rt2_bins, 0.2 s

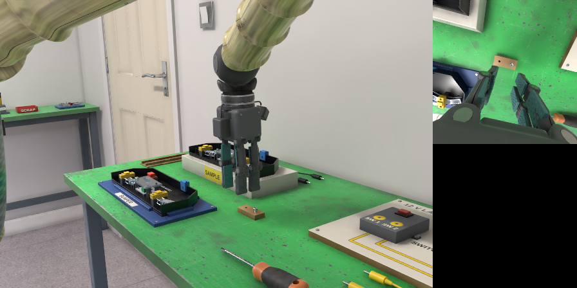R 593 -176 81, 1 0 -100, -6 -100 0, 38. Camera 106 -867 350, 52 83 -22, 84 -54 -4

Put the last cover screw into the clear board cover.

0 131 121 126 128 128 133 169
